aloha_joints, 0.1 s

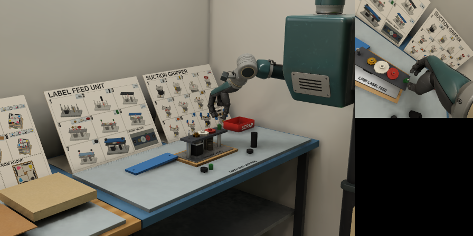R joints 37 49 -46 114 32 -76 50, 544 -175 148, 1 0 -100, 100 -1 1, 27, tips 15 25 124, 23 67 125, 6 68 125, -10 40 66, -21 39 59. Torso joints 768. Base. Camera -529 1175 597, 67 -70 -26, -72 -69 0
[0.649, 0.856, -0.808, 1.982, 0.555, -1.324, 0.871, 0.28, 0.015, 0.025, 0.124, 0.023, 0.067, 0.125, 0.006, 0.068, 0.125, -0.010, 0.040, 0.066, -0.021, 0.039, 0.059, 0.768, 0.000, 0.000, 0.000]

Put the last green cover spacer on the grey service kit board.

[0.644, 0.857, -0.808, 1.982, 0.550, -1.320, 0.873, 0.28, 0.015, 0.025, 0.124, 0.023, 0.068, 0.125, 0.006, 0.068, 0.125, -0.010, 0.040, 0.066, -0.021, 0.039, 0.059, 0.768, 0.000, 0.000, 0.000]
